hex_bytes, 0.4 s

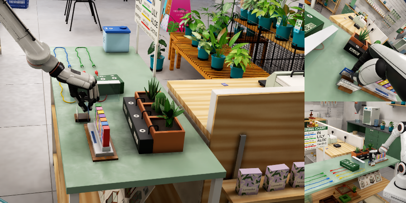R -209 719 1485, 20 98 4, 96 -20 18, 0, tips 21 56 176, 24 74 178, 9 62 103, -14 57 92, -30 56 83. Base. Camera 773, 3 41 91, 100 -7 0

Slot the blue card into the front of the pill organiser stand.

7BF81876E7EA7EE80BFFF8058277F78017E87F88008017CB8028077C580180E7CE800800800
